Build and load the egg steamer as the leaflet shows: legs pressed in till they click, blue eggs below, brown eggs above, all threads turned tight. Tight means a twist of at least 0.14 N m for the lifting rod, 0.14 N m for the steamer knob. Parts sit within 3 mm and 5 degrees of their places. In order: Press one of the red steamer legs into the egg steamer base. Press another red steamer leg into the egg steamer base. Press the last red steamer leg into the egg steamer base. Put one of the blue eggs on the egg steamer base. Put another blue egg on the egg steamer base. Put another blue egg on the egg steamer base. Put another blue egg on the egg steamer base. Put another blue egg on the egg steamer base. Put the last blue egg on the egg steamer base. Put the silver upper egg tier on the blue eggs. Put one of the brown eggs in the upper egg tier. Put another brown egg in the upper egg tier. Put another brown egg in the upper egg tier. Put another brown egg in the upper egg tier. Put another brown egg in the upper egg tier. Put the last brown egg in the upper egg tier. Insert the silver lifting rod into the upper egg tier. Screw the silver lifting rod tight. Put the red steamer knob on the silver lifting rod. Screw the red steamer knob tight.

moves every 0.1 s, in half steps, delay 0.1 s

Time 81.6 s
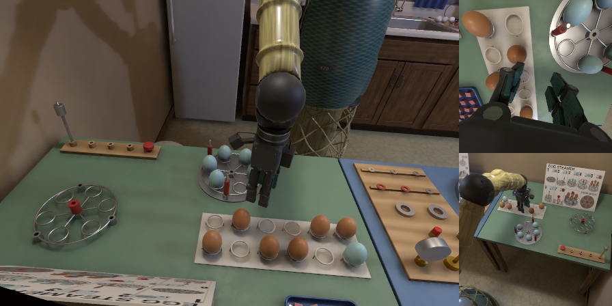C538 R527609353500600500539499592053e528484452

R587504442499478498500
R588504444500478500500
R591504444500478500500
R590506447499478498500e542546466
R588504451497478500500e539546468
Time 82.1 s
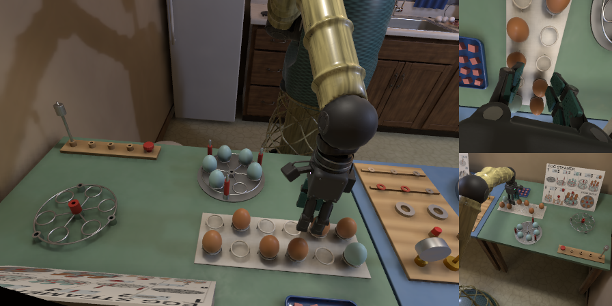C538 R554611335500600501516499599053e543498440

R583502458497478500500
R574500465499482498500
R556498475500486500500
R536500485498492501500
R520498493497496500500
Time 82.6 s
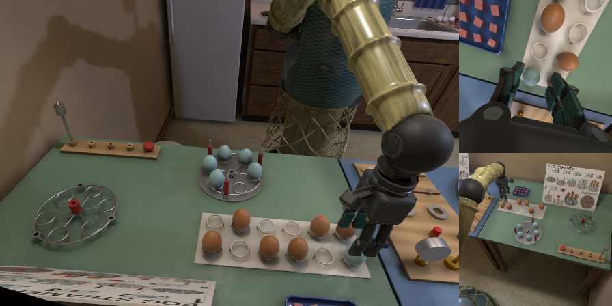C538 R572611326500600501500499600053e551506435

R509498498499498498500
hold
hold
hold
R500506500
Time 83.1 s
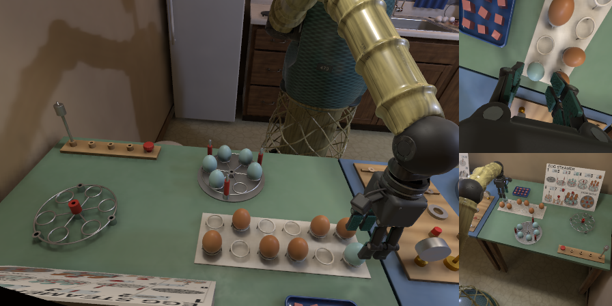C538 R575611325500600500498500600053e553507434

R500514500
R500530500
R500540500
R500546500
R500542500
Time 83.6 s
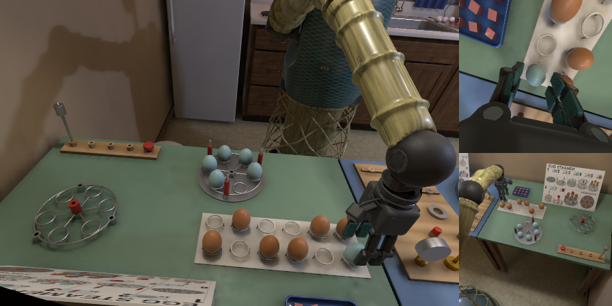C538 R575618325500600500498500600053e553510433

R498532501
R498520501
hold
hold
hold
